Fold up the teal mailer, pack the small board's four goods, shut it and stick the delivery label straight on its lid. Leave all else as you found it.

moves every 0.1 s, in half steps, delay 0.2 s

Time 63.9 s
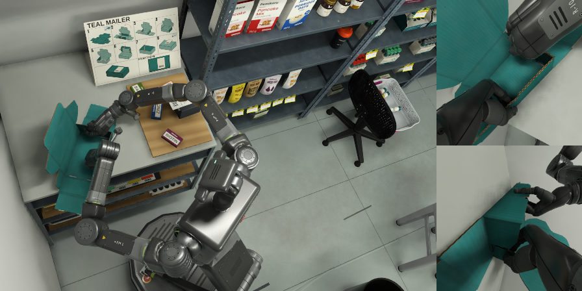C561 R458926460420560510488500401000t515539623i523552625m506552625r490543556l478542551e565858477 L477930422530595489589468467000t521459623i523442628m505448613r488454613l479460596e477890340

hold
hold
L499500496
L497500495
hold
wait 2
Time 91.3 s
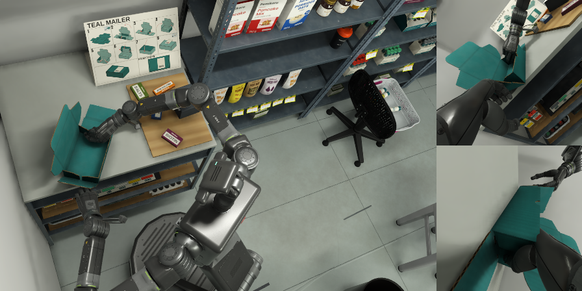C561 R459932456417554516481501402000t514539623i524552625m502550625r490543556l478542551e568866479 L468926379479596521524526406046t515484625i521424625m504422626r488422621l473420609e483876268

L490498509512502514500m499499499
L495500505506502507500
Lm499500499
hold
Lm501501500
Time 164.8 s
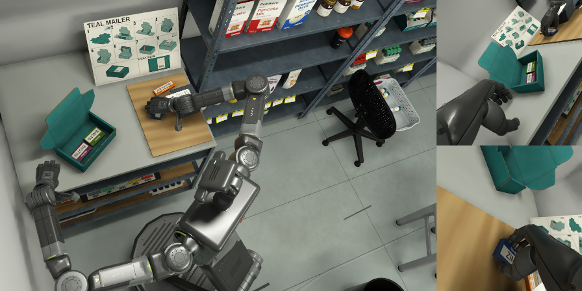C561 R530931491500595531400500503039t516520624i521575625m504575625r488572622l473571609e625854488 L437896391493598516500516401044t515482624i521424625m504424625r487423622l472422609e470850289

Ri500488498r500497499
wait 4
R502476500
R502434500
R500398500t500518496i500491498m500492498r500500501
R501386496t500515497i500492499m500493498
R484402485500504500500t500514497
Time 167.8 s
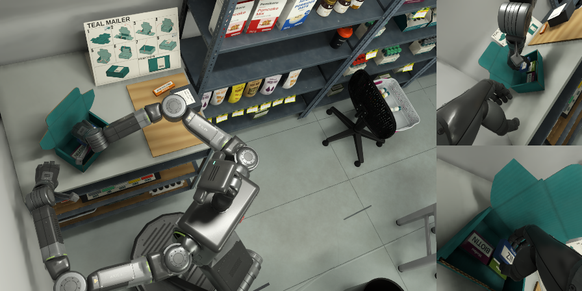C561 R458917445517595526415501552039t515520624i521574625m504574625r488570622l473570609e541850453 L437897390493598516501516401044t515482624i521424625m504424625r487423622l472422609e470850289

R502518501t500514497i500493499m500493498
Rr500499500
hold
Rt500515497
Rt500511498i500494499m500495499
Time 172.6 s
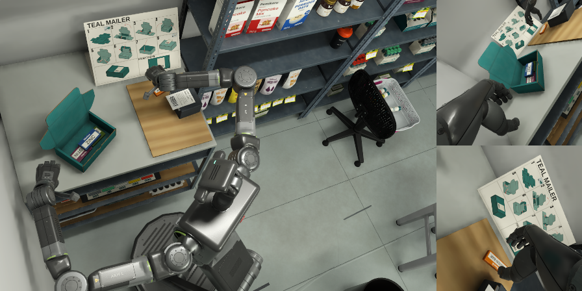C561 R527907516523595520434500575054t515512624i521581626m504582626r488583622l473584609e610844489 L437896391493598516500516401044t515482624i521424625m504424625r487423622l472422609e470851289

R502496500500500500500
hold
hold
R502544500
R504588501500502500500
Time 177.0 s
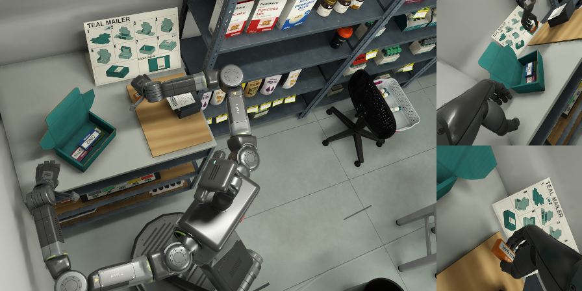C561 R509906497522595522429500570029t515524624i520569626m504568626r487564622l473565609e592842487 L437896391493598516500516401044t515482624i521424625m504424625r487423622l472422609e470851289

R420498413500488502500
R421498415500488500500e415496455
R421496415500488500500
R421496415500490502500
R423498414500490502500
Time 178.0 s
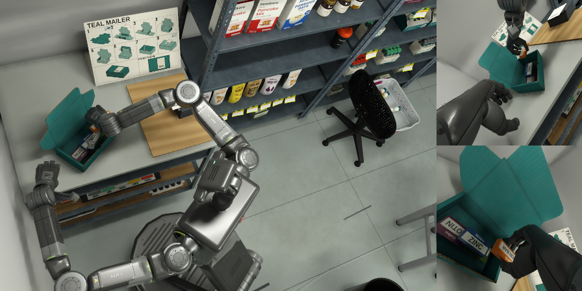C561 R470906457518595525418501557029t515524624i520569625m504568626r487564622l473565609e550842463 L437896391493598516501516401044t515482624i521424625m504424625r487423622l472422609e470850288

R483584480t500521494i500491498
R497574495i500490498r500497499
R502544500
Rt499517495i500492498
Rt499514497i500494499m500493498r500498499
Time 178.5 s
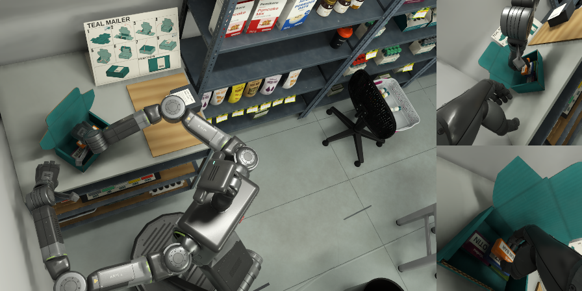C561 R457919444517595526415500553029t515525624i521569625m505568626r488564622l473565609e540853452 L437896390493598516501516401044t515482624i521424625m504424625r487423622l472422609e470851289

R502498500
R502498501
Ri500494498
hold
hold
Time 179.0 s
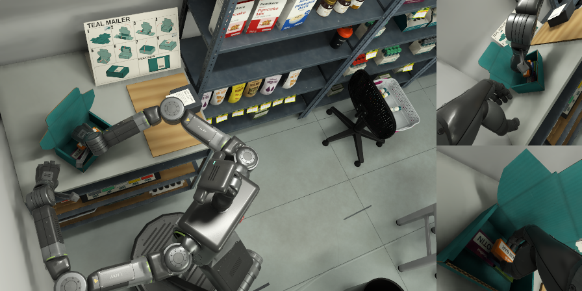C561 R457923444516595526415500552029t515524624i521569626m504568626r488564621l473565609e540855452 L437896390493598516501516401044t515482624i521424625m504424625r487423622l472422609e470851288

R505496503e500492498
hold
R502496501
hold
hold
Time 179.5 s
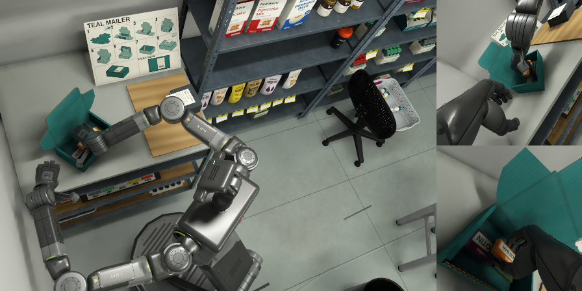C561 R457923445516595526415500552029t515524624i521568625m504568626r488564621l473565609e540853452 L437896391493598516500516401044t515482624i521424625m504424625r487423622l472422609e470851289

Rt500511497i500496499m500495498r500499500
Rt500504500i500499500m500498500
Rt500499500i500501500m500501500r500501500l500501500
Rt500499500i500501500m500501500r500502500l500502500
Rt500498500i500502500m500502500r500503500l500503500
Rt500498500i500503500m500502500r500503500l500503500
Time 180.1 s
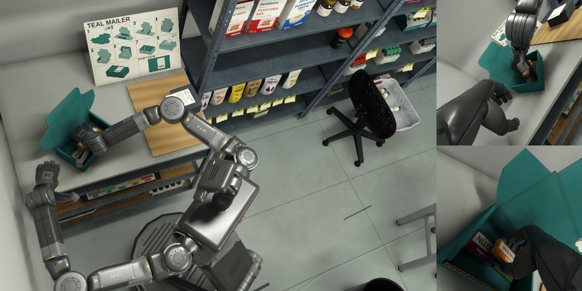C561 R457923445516595526415500552031t515523625i521569625m504569626r488564622l473565609e540853452 L437896391493598516501516401044t515482624i521424625m504424625r487423622l472422609e470851289

Rt500496500i500505500m500506500r500507500l500506500
Ri500503500m500505499r500508500l500510500
Rt500498500m500503499r500507500
hold
hold
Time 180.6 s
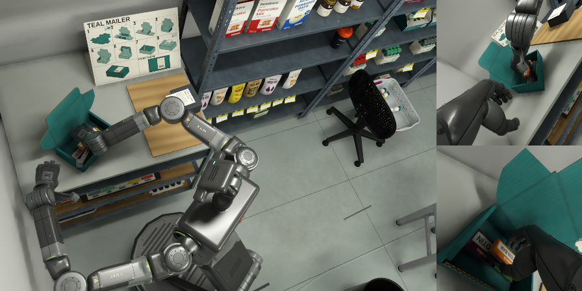C561 R457923445516595526415500552041t515519625i521574625m504575626r488573622l473574610e540853452 L437896391493598516501516401044t515482624i521424625m504424625r487423622l472422609e470851289

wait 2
R502486501
R504476501
R504478501
hold
R502498500
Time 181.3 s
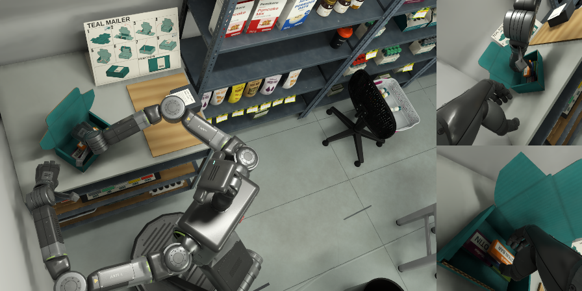C561 R457921445516595526415500552041t515518625i521574625m504575625r488575622l473577609e540852452 L437896391493598516501516401044t515482624i521424625m504424625r487423622l472422609e470851289

hold
hold
hold
hold
Le499512502
Le498530500
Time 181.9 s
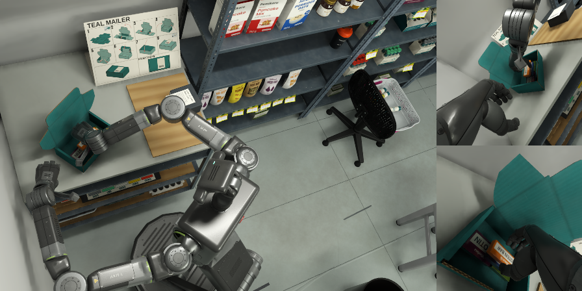C561 R457920444516595526415500552041t515518625i521574625m504575625r488575622l473577609e540852452 L437896391493598516501516401044t515482624i521424625m504424625r487423622l472422609e470851289

Le497544503
Le497550505
Le499546504
Le500548508
Le500550510
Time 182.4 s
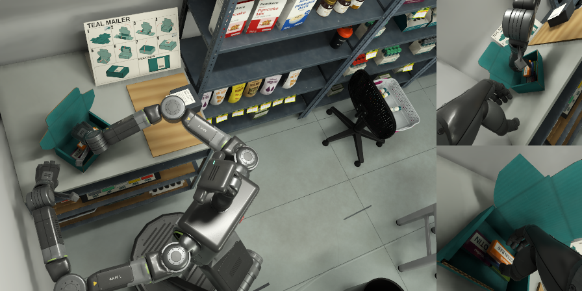C561 R457920444516595526415500552041t515518625i521574625m504575625r488575622l473577609e540852452 L437896391493598516500516401044t515482624i521424625m504424625r487423622l472422609e470858289

Le501548512
Le501548514
Le502550518
Le503550522
Le504550526
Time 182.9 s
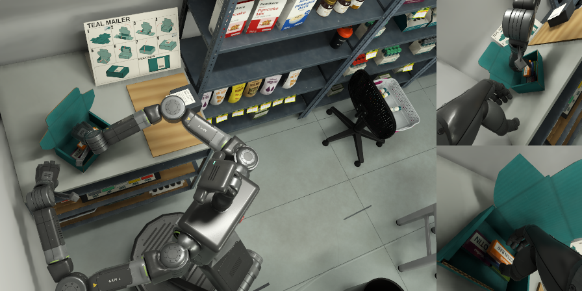C561 R457920445516595526415500552041t515518625i521574625m504575625r488575622l473577609e540852452 L437896390493598516501516401044t515482624i521424625m504424625r487423622l472422609e470870291

Le507550527
R505488503t500505500i500497500m500497500r500497500l499498500 L503496503501498498500t500497500i500503500m500503500r500503500l500504500e507548529
R506448507497502503500t500507500i500495500m500495500r500495500l499497500 L497492511508488490500t500495500i500505500m500505500r500505500l500506500e505534521
R509412512494506508500r500495500l500496500 L490490519514478482500r500505500l500506500e502520516
R518414524488512517500t500502500i500499500m499500500r500496500l500495500 L487486522517474479500t500496500i500504500m500505500r500505500l500504500
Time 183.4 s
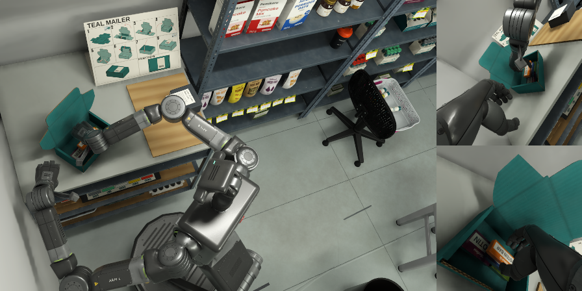C561 R458919445516595526415500552038t515520625i521573625m504574625r488574622l473576609e540852452 L437896391494598517502518402041t515481624i521425625m504425625r487424622l472424609e472882296

R528442536484520525500t501507498i500497499m500498499 L489488523517472479500t501500500i500499500m500499500r500504500
R532468544482524527500t500501500i500499500m500498500l500498500 L490488525517472479500t501490498i500505499m500502499
R530480544480524528500t500507499i500497500m500497500 L490488525517472477500t500498500i500502500m500502500
R529484542480524528500t501512497i500494499m500497499e552502551 L487488524519472477500t501490498i500505499
R531488542480524528500t500498500i500500501m500499500e553500546 L489488521519472479500t502479494i500511498m500507499
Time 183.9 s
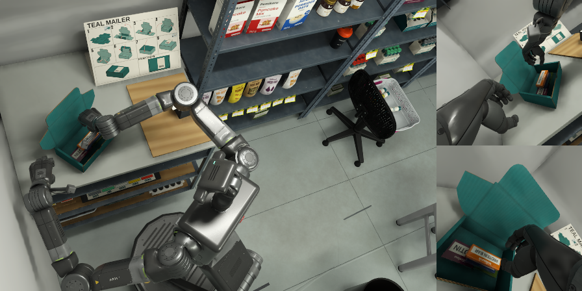C561 R462904452501599514424492565026t515528624i521568625m504569625r488569622l473571609e550844463 L434894397507595532528528408029t516474624i521430625m504430625r488431622l472429609e473886299

R531486542480524528500i500502500e555508546 L489488521517472479500t500497500i500501500m500501500
R531486542480522528500m500501501e554512542 L489484523517472479500t499508502i500497501m500499500
R534490543480524528500i500501500 L492490525517472477500m500497501
R531486542483524529500 L489486523519472479500
R531492540482524527500 L491492523517472479500
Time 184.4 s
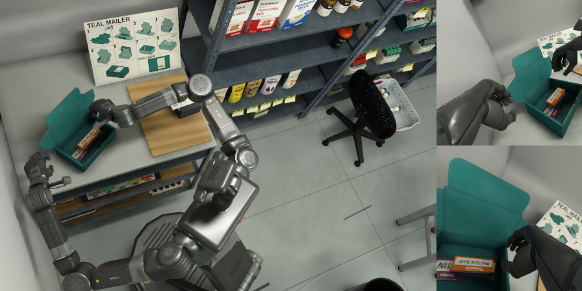C561 R467902461481598500439488579026t515527624i521568625m504568625r488569622l473571609e563846475 L431891403515587546553533422017t516466623i521435625m504433625r488431622l472429609e473890301

R529488540480522528500 L489490523517472479500
R531486542481524530500 L489488523519472477500
R531490542481524530500 L491488523519472477500
R529490540481522530500e550518520 L491488523519472477500
R525490543479518530500 L491490523517472479500
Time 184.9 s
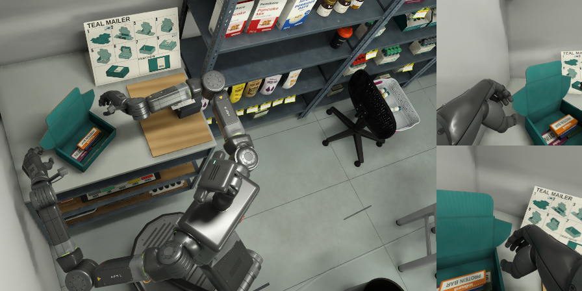C561 R474898472454588491463490592027t515526624i521568625m504568625r488569622l473571609e578851483 L428888410518574565578530445028t515474624i521432625m504432625r488431622l472429609e475893303

R518492547479514532500 L491490523517472479500
R508494549480508534500 L491488523517470479500
R494500551480496534500 L491490523519470477500
R482502552482488533500 L491490523519472477500
R473504550485480531500 L491490523517472477500
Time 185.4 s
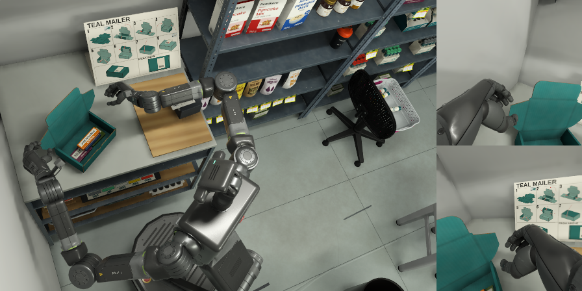C561 R477896482432572485476498597027t515526624i521568625m504568625r488569622l473571609e591857488 L425886416513561578592522467028t515474624i521432625m504432625r488431622l472429609e477898309

R467506548489474530500e508520500 L491488523517472477500
R464508546491470529500e493514498 L491490523519472477500
R465506542492474527500e480508495 L493490520517474479500
R479502524496484517500 L497494513511484487500
R491496506
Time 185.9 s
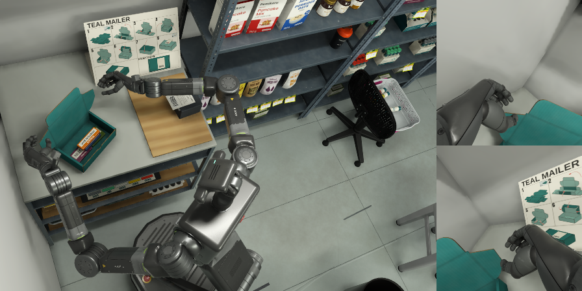C561 R469897495421547461456502590027t515526624i521568625m504568625r488569622l473571609e596863489 L422883423503545589600503495028t515474624i521432625m504432625r488431622l472429609e480903319

L501500496500498500500
hold
hold
hold
hold
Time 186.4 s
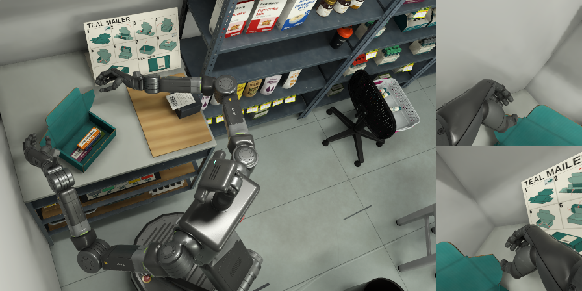C561 R467897496421543457452500588027t515526624i521568625m504568625r488569622l473571609e594864488 L422882424500542591600499501028t515474624i521432625m504432625r488431622l472429609e482905323

R500498498
R499498494 L500496498
hold
hold
hold
R492498485 L502518500
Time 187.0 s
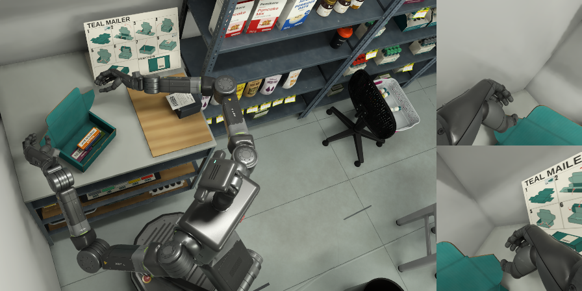C561 R467897496420543457452500588027t515526624i521568625m504568625r488569622l473571609e593864488 L421882424500542591600500501028t515474624i521432625m504432625r488431622l472429609e481904323

R483498473500502500500 L504536501
R477498465 L504550501
R476498463500504502500 L502548501
R479498464 L503548503
R479498466500504500500 L505544503
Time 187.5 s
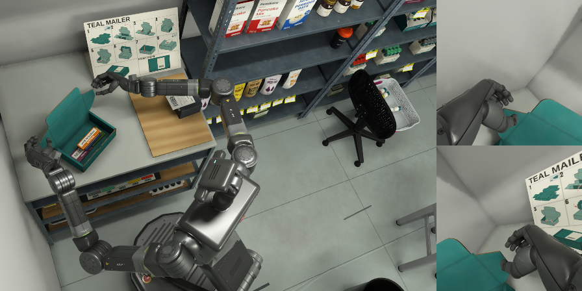C561 R463897492420543458453500588027t515526624i521568625m504568625r488569622l473571609e591867487 L422890425500542591600500501028t515474624i521432625m504432625r488431622l472429609e483907323

R486496479 L504528501
R495498489
hold
hold
hold
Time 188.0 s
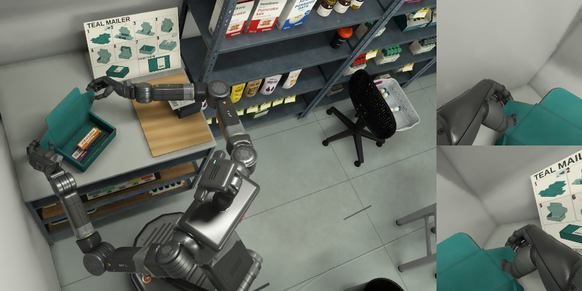C561 R459898486419543459455500589027t515526624i521568625m504568625r488569622l473571609e587871486 L422897426500542591600500501028t515474624i521432625m504432625r488431622l472429609e487911322

Rt500502500i500497500m500497500r500497500l500497500 L501498498t500497500i500502500m500503500r500503500l500503500
Rt500504500i500495500m500495500r500495500l500495500 Lt500495500i500504500m500505500r500505500l500505500
Ri500495500m500495500r500495500 Lt500495500m500505500r500505500l500505500
Rt500504500i500495500m500495500r500495500l500495500 Lt500495500i500504500m500505500r500505500l500505500
Rt500503500i500495500m500495500r500495500l500494500 Lt500496500i500504500m500505500r500505500l500505500
Rt500503500i500495500m500495500r500495500l500494500 Lt500496500i500504500m500505500r500505500l500505500
Rt500503500i500495500m500495500r500495500l500494500 Lt500496500i500504500m500505500r500499500l500505500
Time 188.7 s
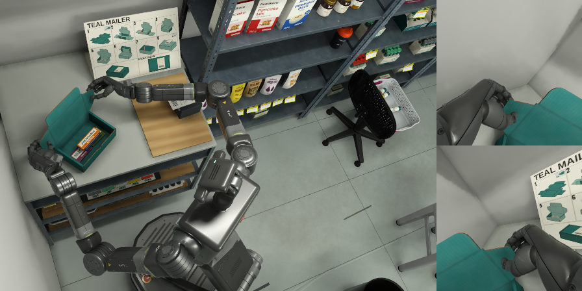C561 R459897487419542459455500589018t515530624i521563625m504563625r488563622l473566609e587871486 L422897426500542591600500501018t515469624i521436625m504437625r488436622l472434609e487911322

Rt500503500i500494500m500495500r500495500l500494500 Lt500496500i500504500m500505500r500498500l500505500
Rt499504500i500494500m500495500r500495500l500494500 Lt500496500i500504500m500505500l500505500
Ri500494500m500494500r500495500l500494500 Lt500496500i500505500m500505500l500505500
Rm500495500r500497500 Lt500499500i500505500m500500499l500505500
Rt501507498i500496498m500499499r500498499l500496500 Lt500501500i500505500m500500499
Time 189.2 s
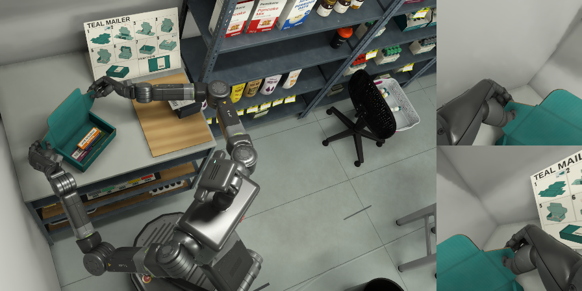C561 R459897487419542459455500589006t515534624i521555626m504555626r488556622l473557610e587871486 L422897425500542591600500501006t515464624i521442625m504444626r487437622l472442609e487911322

Rt502515495i499492496m500499498r500498499
Rt502521491i499491495m500497497r500497499 Lt501491497i500503498m500505499r500501499l500503500
Rt502519492 Lt502481494i499506497m500507498r500502499
Rt502519493i499490497m500494498l500498500 Lt502476491i499509496m500507498r500503499
Ri499490496r501496498 Li499509496m501507496r500502500
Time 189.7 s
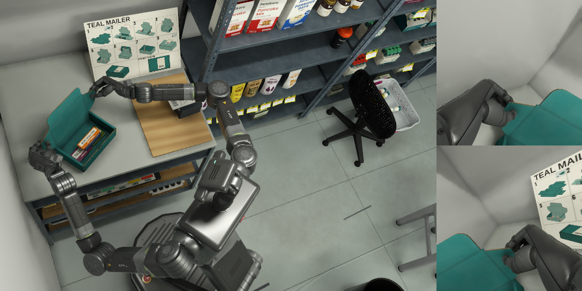C561 R459897486419542459455500589000t515537624i521551625m504552625r487554622l473551610e587871486 L422897425500542591600499501004t515464625i521446626m504445625r487438622l472447609e487911322

Ri499489496 Lt502480492i499510496m501508496
Rt502519493 Li499511496r500501500
hold
Lr500501500
hold
R503498497500502500500 L503498497500496500500
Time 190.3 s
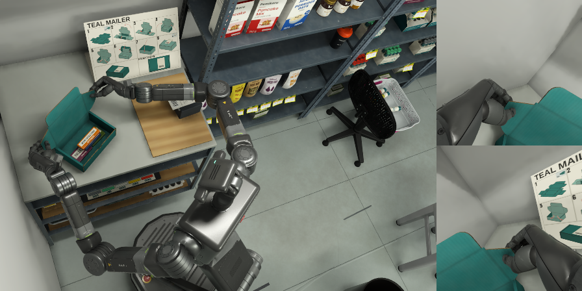C561 R459897486419542459455500589000t515537624i520551625m503551625r488552621l473549610e587871486 L422897426500542591600499500000t515460624i520446625m504446625r487441621l472449609e487911322

R513498484500510500500 L517496496502486501500
R522496472502520501500e512532497 L535496493504474501500
R527494460505528503500e509536496 L548494494506468500500e549544529
R524494455505528503500 L551494498506466500500t502481492r500502500e550540537
R516494449505528503500 L551496508506466500500e545530540
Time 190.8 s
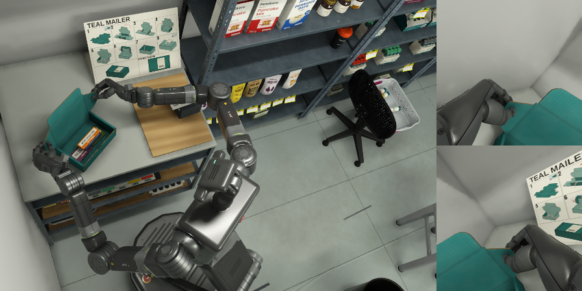C561 R462897484416543467463499593000t515538624i520551625m503551625r488553621l473549610e589874486 L426897424489541591599500512000t515460624i520446625m504445626r487441621l472449609e490915324

R507496445505526503500t501517493i500488495r500499500 L549498516506466500500e535520541
R500498442505526503500 L549500523507468502500t503484493i500512495m500509495r500502499e525510541
R494500442503526503500 L548502527505468503500e519504545
R489502441502524501500 L543504532504470501500e514496548
R488504443504520499500t498517493m501498499r500499500 L539506531504474501500t501482493m501506498e509490545
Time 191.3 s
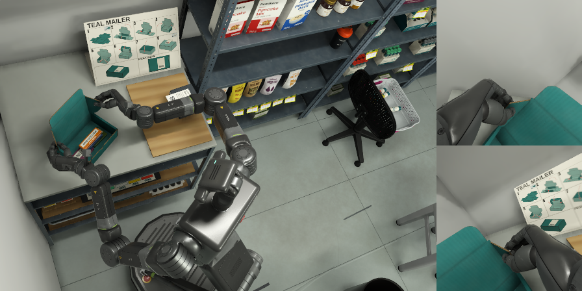C561 R466897475410542492488494599000t517539624i521553626m503550624r488551621l473549610e586881483 L436896426462536585591500541000t515459624i521446625m504447625r487443621l472449609e500922332

R497510447506508499500 L540512521504484501500e501492520
R508518451506498499500 L544520510505494503500e499500494
R515526455504490501500 L542528502507502502500e505512478
R516532459504486501500t500518493m500494497r500499500e520532497 L541532498507506502500t499482493i499514495m501510496e514520474
R515536463503486503500e527544493 L536536495507506502500m501511495
